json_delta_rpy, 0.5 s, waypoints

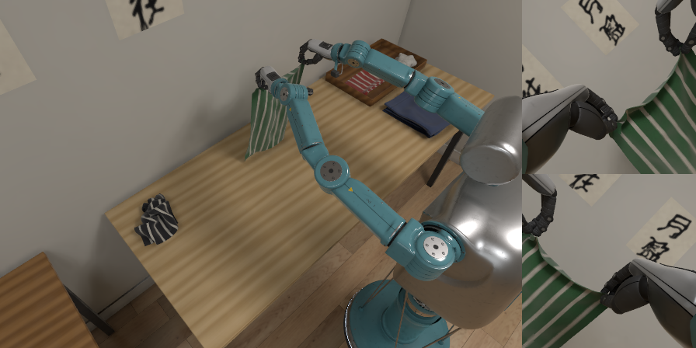R 811 -102 439, 57 10 -81, 80 14 58, 0, tips 15 44 122, 21 55 125, 5 53 123. L 812 97 431, 57 -10 -82, -80 14 -58, 0, tips 15 -45 122, 22 -56 125, 4 -52 123. Base. Camera 30 784 1223, 48 -41 -78, -66 -75 -2

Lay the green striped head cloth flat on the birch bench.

{"right": {"position": {"x": -125.5, "y": 0.5, "z": -148.8}, "rotation": {"roll": -1.0, "pitch": 6.0, "yaw": -0.1}, "thumb": {"thumb_x": 2.1, "thumb_y": 13.3, "thumb_z": -5.5}, "index": {"index_x": -0.8, "index_y": -10.7, "index_z": -4.2}, "middle": {"middle_x": 0.1, "middle_y": -2.7, "middle_z": -1.3}}, "left": {"position": {"x": -126.7, "y": 0.6, "z": -142.3}, "rotation": {"roll": 1.1, "pitch": 5.8, "yaw": 0.5}, "thumb": {"thumb_x": 3.0, "thumb_y": -11.6, "thumb_z": -5.5}, "index": {"index_x": -1.4, "index_y": 12.9, "index_z": -5.2}, "middle": {"middle_x": 0.1, "middle_y": 1.1, "middle_z": -0.5}}, "base": {"forward": 0.0, "left": 0.1, "turn_left": 0.0}}
